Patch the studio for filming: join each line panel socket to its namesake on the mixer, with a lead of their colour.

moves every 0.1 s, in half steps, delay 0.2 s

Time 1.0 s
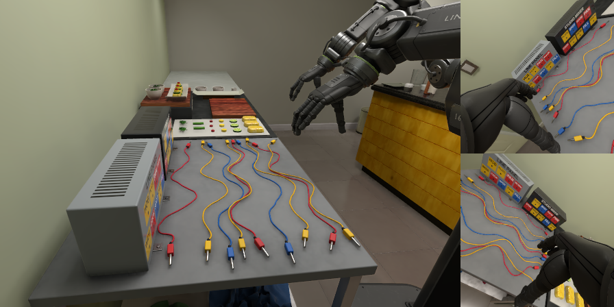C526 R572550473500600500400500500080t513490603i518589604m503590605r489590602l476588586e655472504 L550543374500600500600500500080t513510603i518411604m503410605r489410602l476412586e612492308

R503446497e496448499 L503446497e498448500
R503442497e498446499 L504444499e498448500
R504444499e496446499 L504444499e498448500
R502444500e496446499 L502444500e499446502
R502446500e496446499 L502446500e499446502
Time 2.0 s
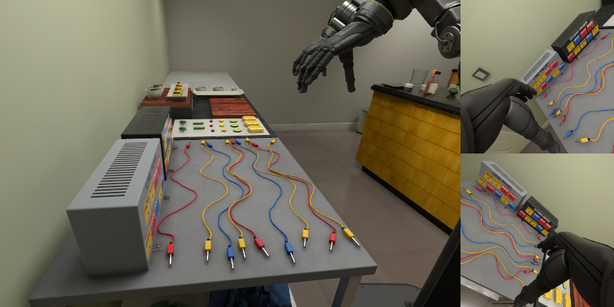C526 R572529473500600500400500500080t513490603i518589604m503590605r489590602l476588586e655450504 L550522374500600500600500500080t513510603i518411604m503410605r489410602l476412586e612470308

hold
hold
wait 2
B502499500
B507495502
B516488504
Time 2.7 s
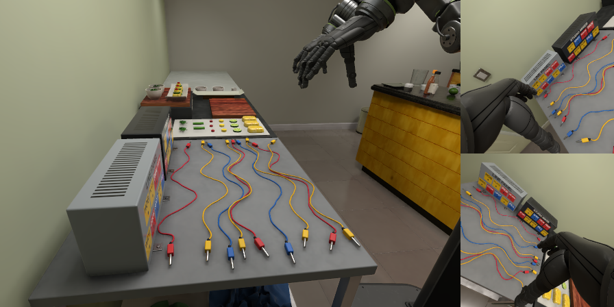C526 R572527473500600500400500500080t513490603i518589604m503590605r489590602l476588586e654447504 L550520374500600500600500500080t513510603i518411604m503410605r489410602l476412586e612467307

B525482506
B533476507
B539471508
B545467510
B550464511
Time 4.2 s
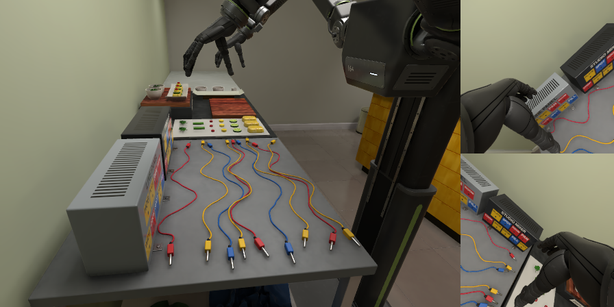C526 R501527505500600500400500491080t513490603i518589604m503590605r489590602l476588586e580446543 L488520404501600500600499509080t513510603i518411604m503410605r489410602l476412586e557467343

B515489504
B507495502
hold
hold
hold
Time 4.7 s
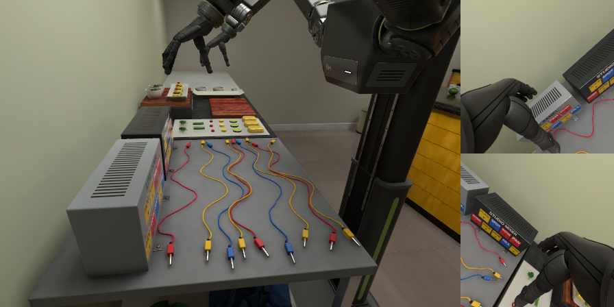C526 R488527509500600500401500489080t513490603i518589604m503590605r489590602l476588586e567446549 L477520408501600500599500511080t513510603i518411604m503410605r489410602l476412586e547467349

hold
hold
E506502
E525507
E546512
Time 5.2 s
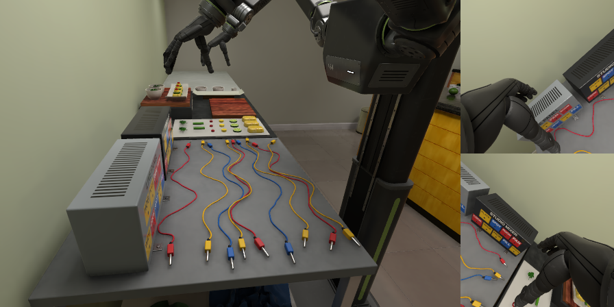C526 R489527509500600500401500489080t513490603i518589604m503590605r489590602l476588586e567447549 L478520408500600500599500511080t513510603i518411604m503410605r489410602l476412586e547467349

E555514
E544511
hold
hold
hold
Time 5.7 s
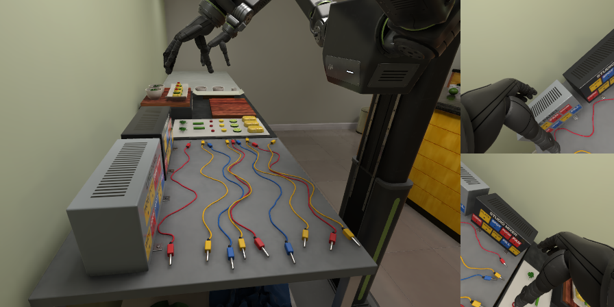C526 R489527509500600500401500489080t513490603i518589604m503590605r489590602l476588586e567447549 L478520408500600500599500511080t513510603i518411604m503410605r489410602l476412586e547467349

hold
hold
hold
hold
Li499500500m500504500r500501500
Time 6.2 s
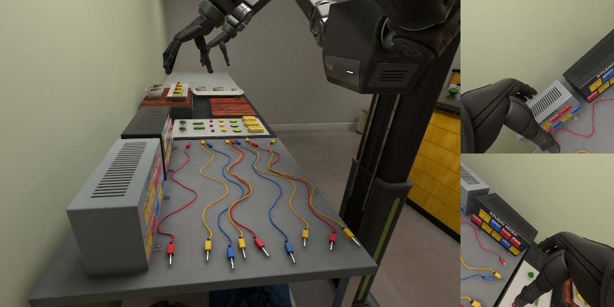C526 R489527509500600500401500489080t513490603i518589604m503590605r489590602l476588586e567447549 L478520408500600500599500511080t513510603i518411604m503410605r489410602l476412586e547467349

Li498500500m500524497r500515501l500505502
Li496500500m501545480r500540492l503528506
Li496500500m501546466r502553468l506550491
Lm501529462r502540454l506549467
Lr502517462l502528460
Ll501507474
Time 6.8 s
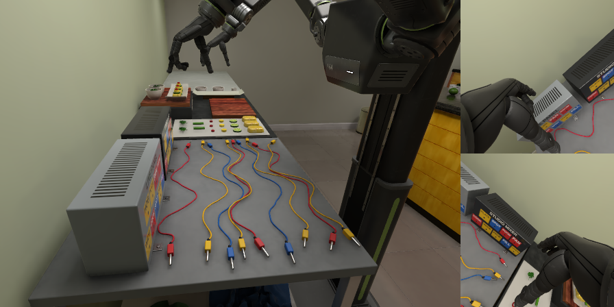C526 R489527509500600500401500489080t513490603i518589604m503590605r489590602l476588586e567447549 L478520408500600500599500511063t513510603i514411604m504458581r490459585l481451587e547467349

Lm501500496l501499490
Lr500500498l500499497
Ri499500500m500496500r500499500
Ri498500500m500476497r500485501l500495502 Ll500500499
Ri496500500m501455480r501459492l503472506 Ll501500499
Ri496500500m502454466r502447467l506450491
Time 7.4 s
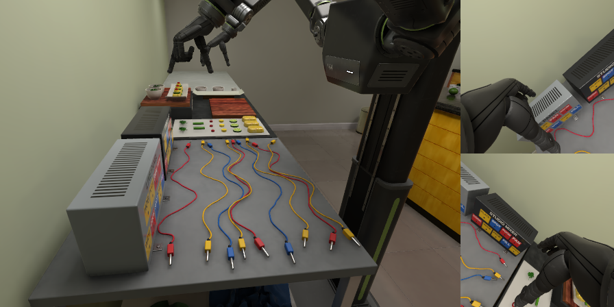C526 R489527509500600500401500489080t513490603i518589604m503589605r489590602l476588586e567447549 L478520408500600500599500511060t513511603i513412604m506463562r492466555l482467551e547467349

Rm501471462r502461457l506451467
Rm501489475r501483465l502471461
Rl501494472
Rm500500496r500499494l501501491
Rr500500498
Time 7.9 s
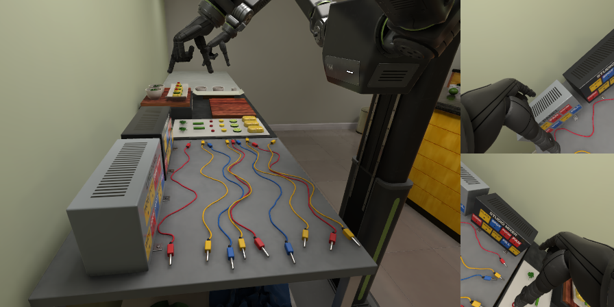C526 R489527509500600500401500489060t513490603i513588604m505537566r491534563l482531561e567447549 L478520408500600500599500511060t513511603i513412604m506463562r492466555l482467550e547467349

Rm500500499r500500498l500500498 L504500500500502500500
Rr500500498 L505506509500508500500e494512501
Rl500500499 L510514521498518498500e488528499
Rl500500499 L512524536498528498500e480546500
Rr500501499 L517530548498538500500e476562499
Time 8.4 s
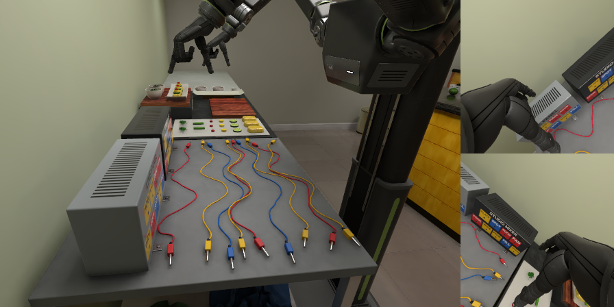C526 R489527509500600500401500489060t513489603i513588604m505537562r491533557l482532550e567447549 L478521408501600500600500509060t513511603i513412604m506463562r492466555l482467550e546467349

L520536559498548502500e474582497
L521540563500554504500e474604497
L523538561501558506500e478620498
Re496500498 L520536553503560512500e489634495
L516534538502558518500e501644494
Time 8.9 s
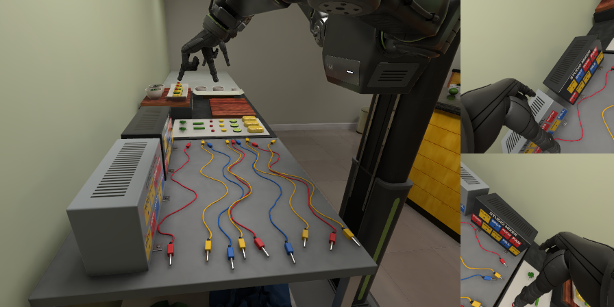C526 R489527509500600500401500489060t513489603i513588604m505536562r491534556l482532550e567446549 L481528419500600498598499478060t513511603i513412604m506463562r492466555l482467550e542480349

L510532519502554522500e515652494
L503532494501544528500e531658495
L498534466499536530500e549660495
L491540437494526534500e567656495
L490550408488516533500e581648497
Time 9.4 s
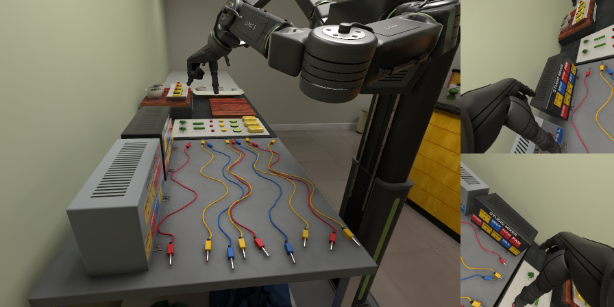C526 R489527509500600500401500489060t513489603i513588604m505536562r491534556l482532550e567446549 L483534426486599501581512443060t513511603i513412604m506463562r492466555l482467550e542509348

L493560382481506530500e595636497
L499568361473498525500e603620499
L509574346468492521500e609604500
L522578339462488516500e611588500
L534576341459486509500e607572500
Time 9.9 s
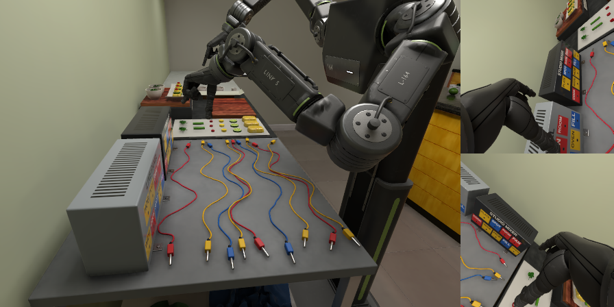C526 R489527509500600500401500489060t513489603i513588604m505536562r491534556l482532550e567446549 L480545404465593492572521434060t513511603i513412604m506463562r492466555l482467550e559539346

L541570350459486505500e599554501
L545560366462488500500e586540502
L545550386466490498500e572530502
L538536414472492497500e554520502
L529524441480494498500e534512502
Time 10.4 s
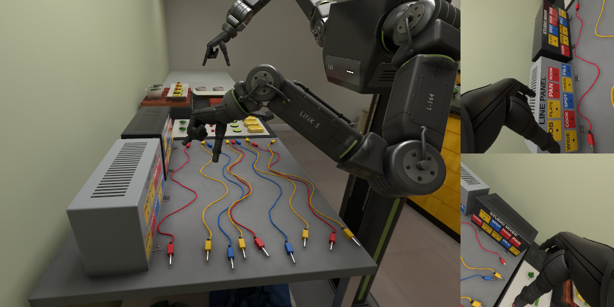C526 R489527509500600500401500489060t513489603i513588604m505536562r491534556l482532550e567446549 L487560373462586466576508436060t513511603i513412604m506463562r492466555l482467550e581553346

L518512468e518506502
hold
hold
hold
hold
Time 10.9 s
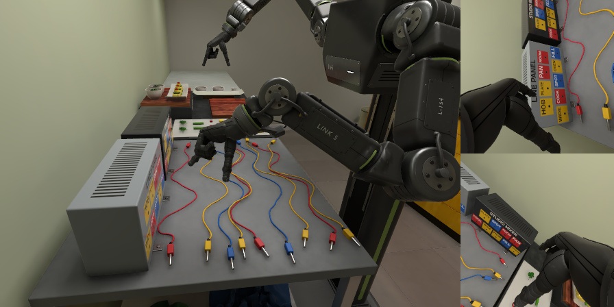C526 R489527509500600500401500489060t513489603i513588604m505536562r491534556l482532550e567446549 L491564362464582455578500438060t513511603i513412604m506463562r492466555l482467550e589556346

hold
hold
L504496500
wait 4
R502498504
R501500512502496502500e504516517
R501502524506492505500e511532531
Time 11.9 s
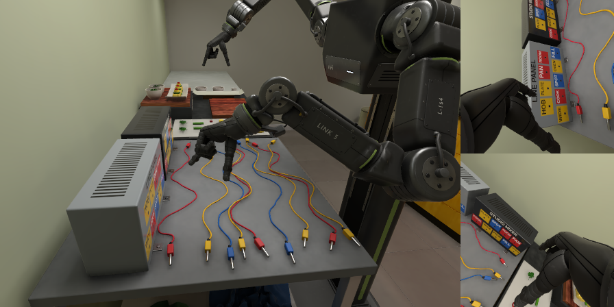C526 R489527509500600500401500489060t513489603i513588604m505536562r491534556l482532550e567446549 L492564363464582455578500438060t513511603i513412604m506463562r492466555l482467550e589556346

R500506536507488509500e517550548
R499512546511486511500e522568559
R498520556513484511500e527588567
R497530560517480514500e528610570
R495540560519478514500e529632568
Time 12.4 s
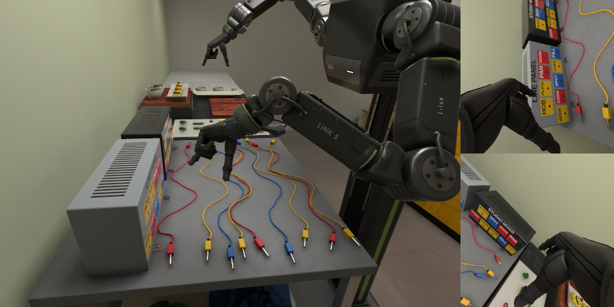C526 R488528515495600504402496482060t513489603i513588604m505536562r491534556l482532550e569453556 L492563362464582455578500438060t513511603i513412604m506463562r492466555l482467550e589556346

R496550554523476515500e529652562
R495562546525474515500e523672547
R492572531526472515500e521688530 Le498500500
R490578513527470513500e513700510
R489582493527470513500e506702487
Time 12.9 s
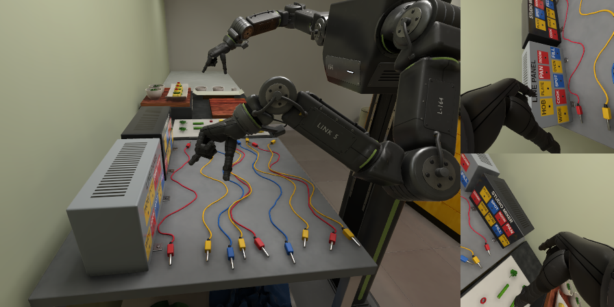C526 R486538527484597516407490465060t513489603i513588604m505536562r491534556l482532550e576481569 L492563363464582455578500438060t513511603i513412604m506463562r492466555l482467550e589556346

R485584470527470511500e494700461 L502500498
R482578448527470511500e485694438
R480570429525468509500e475680419
R479558415523468509500e470662404
R480548405521470506500e468640394
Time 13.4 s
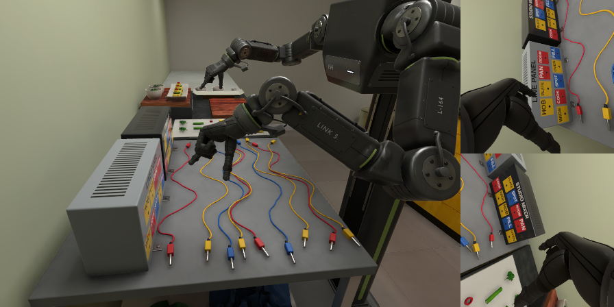C526 R482555524471591529417491444060t513489603i513588604m505536562r491534556l482532550e577521566 L492563363464582455578500438060t513511603i513412604m506463562r492466555l482467550e589556346

R483534403519472508500e466616390
R484522406517474506500e468594394
R487512414515476506500e470574404
R490506426511480505500e475554417
R495502441510486503500e481538435
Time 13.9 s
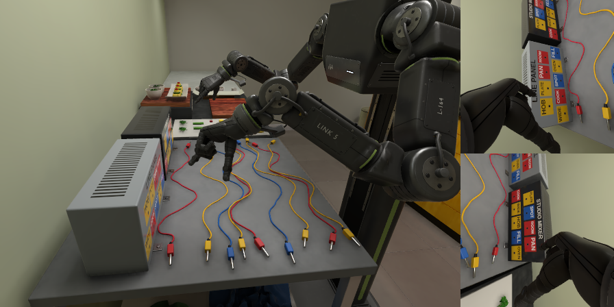C526 R477563506460585535431497428060t513489603i513588604m505536562r491534556l482532550e570550546 L491564363464582455578500438060t513511603i513412604m506463562r492466555l482467550e589556346

R498500462506490503500e487524456
R500498480
hold
hold
hold
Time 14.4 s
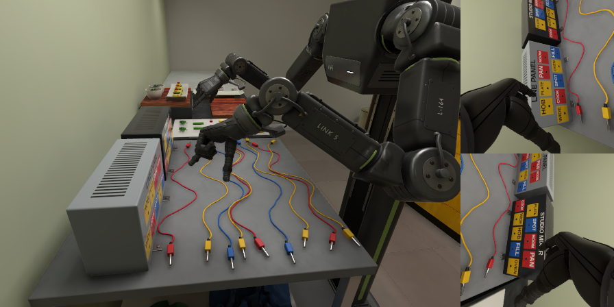C526 R476564496455582536438500422060t513489603i513588604m505536562r491534556l482532550e567558533 L492564362464582455578500438060t513511603i513412604m506463562r492466555l482467550e589556346

hold
hold
R504498500
hold
hold
R504498500
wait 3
R500506500500506500500t500504501i500495501 L498504500500496500500t500496501i500505501
R494514499500512502500t500510501i500490501 L494512499500490500500t500490501i500510501
R488530501498522502500t500512501i500488501 L486528496500482502500t500489501i500512501
R480544502498532504500t500513500i500491499 L481542494500474502500t500487500i500509499
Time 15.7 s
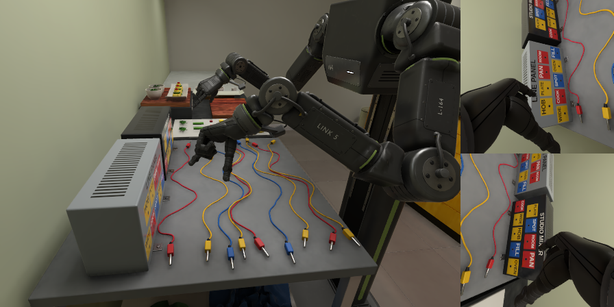C526 R476564496455582536437500422058t513490603i513586605m505536562r491534556l482532550e567558533 L491564362464582455579500438059t513510603i513414605m506463562r492466555l482467550e589556346

R476556501498540504500t500512500i500492499 L473554493502468504500t500488500i500508499
R472560501498544504500t500512500i500490500 L469560492502462504500t500488500i500510500
R472562501498546504500t500513500i500488500 L467564492501460506500t500487500i500512500
R470562501498548504500t500511500i500488500 L465566492502458504500t500489500i500512500
R470564501500548504500t500509500 L465566492502458504500t500491500
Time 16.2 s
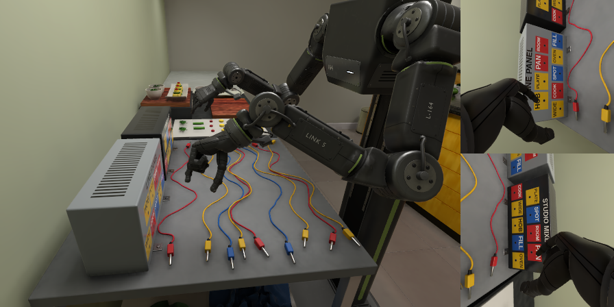C526 R472573497463582544422498438032t513509604i513570605m505536562r491534556l482532550e567563524 L487572361472582450588502453032t513492604i513430605m506463562r492466555l482467550e587561354

R470564501500548502500t500507500i500495500 L465566492500458502500t500493500i500505500
R470564501500548500500t500503500i500497500e471502434 L465566492498458500500t500497500i500503500
R470564501500548498500i500496499e460492445 L465566492498458498500t500501500
R468564500500548498500t500512497i501486496m500500498r500500498l501501499e451486448 L465566492498458496500t501492498i501510498m500500499r500500499l500500499
R468562502502548496500t500504499i500496499m500501500r500500499l501500500 L465564492500458496500t500498500i500501500m499500500r500500501l500499500e436482535
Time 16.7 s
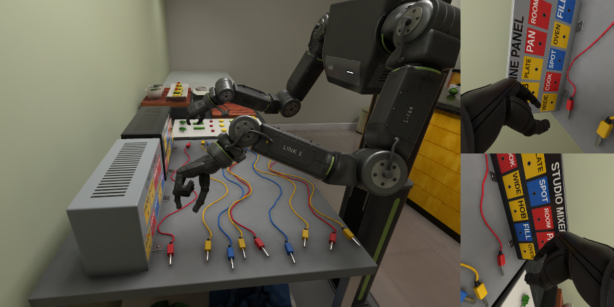C526 R466586497479582553405496468013t513522605i513558605m505536562r491534556l482532550e564566510 L480586359486582444598504482013t513479605i513442605m506463562r492466555l482467550e580565367

R470560503502546496500t501511497i501491498m500500498r500500498l501501499 L465560492500460496500t500493498i500506498m500500499r500500499l500500499e432472519
R474554501502542496500t500494501i499507502m500500501r500500501l500500501 L469554490498464496500t499502501i499496501m500500501r500500501l500500501e433466509
R480544500500534498500m500500501 L477542491498472498500e444470512
R486530500500524498500 L487528494498482498500
R494516501 L494512497500490500500
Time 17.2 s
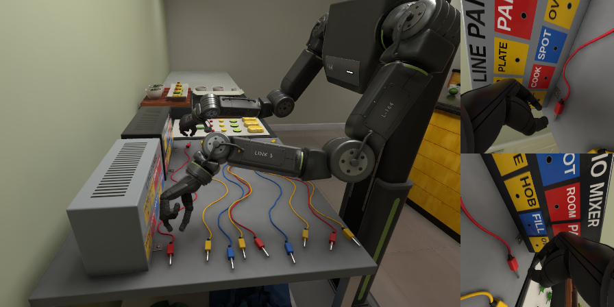C526 R459600498500582557400499501000t513530603i514548603m505537561r491534554l482533549e554562498 L472600357506582443599500511006t513474603i513448604m505463562r492466555l482467550e568561374

R500506502500506500500 L500504500i500499500
hold
hold
hold
R502508500 L496508500
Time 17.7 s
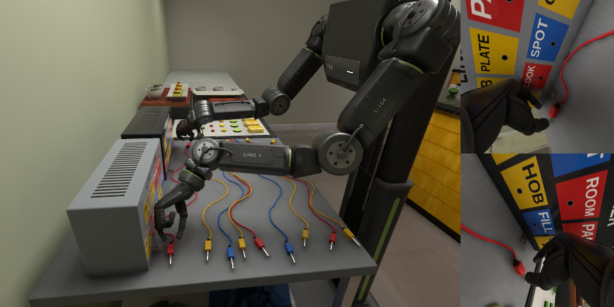C526 R458604498507582557401500512011t513522604i513555605m505537562r491534555l482533550e550559494 L471604356511582444598500520011t512477605i513444605m505463563r492466556l482467551e563559376

R502518500 L494520499500498500500
R504528500 L492530499
R504532500 L496534500
R504530500 L498530500
R502524500 L500524500
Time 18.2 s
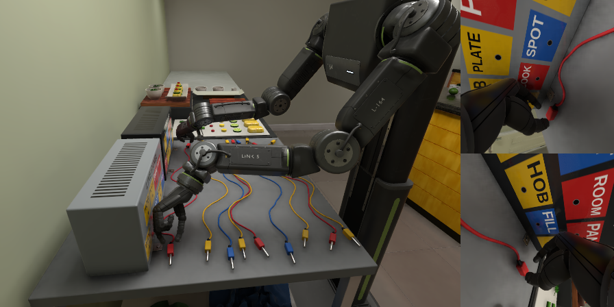C526 R458606498507582557401500512011t513522604i513555605m505537562r491534555l482533550e549559494 L470607356512582444598500520011t512477605i513444605m505463563r492466556l482467551e561558377

R502514500 L502514500
L502506500
hold
Rt500502500i500498500 Lt500496500i500503500
Rt500505500i500496500 Lt500494500i500505500
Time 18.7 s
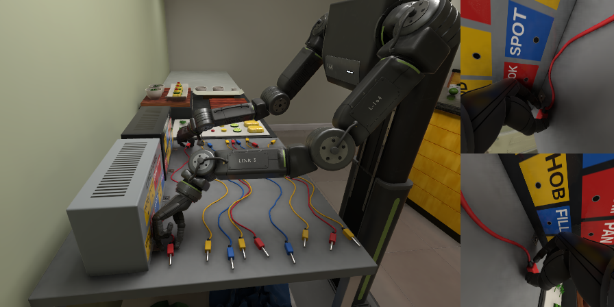C526 R458611498507582557401500512011t513522604i513555605m505537562r491534555l482533550e549559493 L469611356512582444598500520011t512477605i513444605m505463563r492466556l482467551e560557378

R502500500 L502500500t500494500i500505500
Ri500496500 Lt500494500i500506500
Rt500503500i501496500 Lt500498499i500502499
Rt500499500i501495500 Lt501492497i501507497m500500499r500500499l500500499
Rt500503499i500496499 Lt502486495i502513495m500500497r500500497l500500498
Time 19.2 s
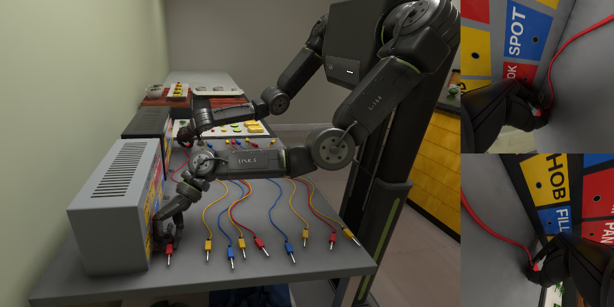C526 R458612498507582557401500512005t513526604i513552605m505537562r491534555l482533550e549559493 L469612356512582444598500520004t512472605i513448606m505463563r492466556l482467551e560557378

Rt501510497i501491496m500500498r500500498l500500498 Lt502483494i503516494l501500498
Rt502517494i502487494m500500497l501500498 Lm500500497l501500498
Ri503487494r500500497 Lm500500497r500500498l501499498
Ri502486495m500500497l501501498 L504498500r500500498l501500498
Rr500500498l501500498 Lm500500497r500500498l500500498
Rt501514495m500500497r500500498
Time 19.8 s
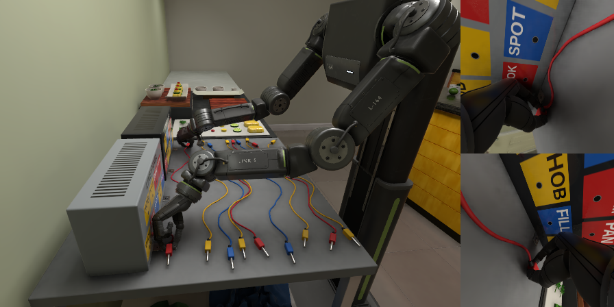C526 R458612498507582557401500512002t513528604i513549605m505537560r491534554l482533548e549559493 L469612356512582444598500520002t512471604i514450605m506463559r492466553l482467548e560557378

Rr500500498l500500498 Lm500500497r500500498l500500498
hold
Rm500500498r500500498l500500498
Lm500500498r500499498l500499498
R504494500m500500498r500501498l500501498 L504494500
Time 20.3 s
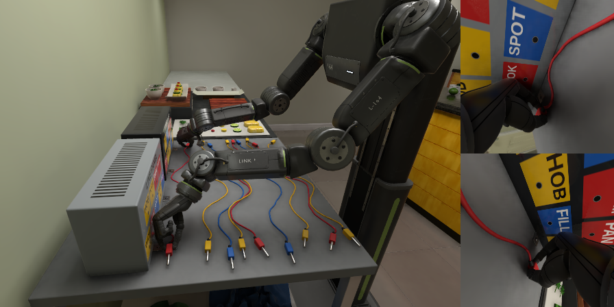C526 R458612498507582557401500512002t513528604i513550605m505537556r492534550l482533545e549559493 L469612356512582444598500520002t512471604i514450605m506463555r492466549l482467545e560557378

R504488500500498500500 L504488500
R506476501500492500500m500500498r500501498 L512476499500506500500
R510462499502484500500 L526464503500512500500t503484494r500499499l500499499e534516470
R515456494502474498500 L540458506498522496500
R518456484502464496500 L547458509497530494500
R518468468503458494500 L543468513497538490500
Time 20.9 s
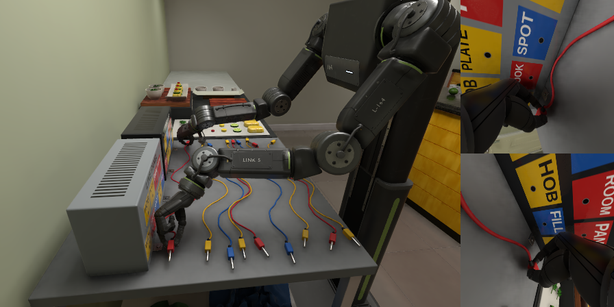C526 R458608498504582557400500506002t513528604i513550605m505537553r492535548l482534543e551560495 L471608356510582443599500517002t513471604i514450605m506463553r492465547l482465543e563559376

R517480454503454494500e517508532 L529480513495542487500
R514490443503452492500e505500543 L515490514498544486500
R515498439503452492500e499496542 L507494513496544483500
R515500437503452490500 L507496513498544484500
R517498438501452490500 L505496513496544483500
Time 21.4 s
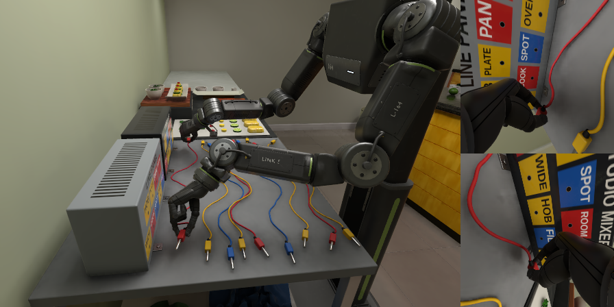C526 R461602490489581558403504476002t513528604i513550605m505537553r492535548l482534543e556563501 L477603358500580440599492489002t513471604i514449605m506463553r492465547l482465542e573562367

R517498436501450490500 L507496513498544484500
R517496436501450492500 L505496513498542484500
R515498437503450492500 L505496513498544484500
R513496439503452494500 L504496515498544486500
R515498437500452496500 L505496513497544490500
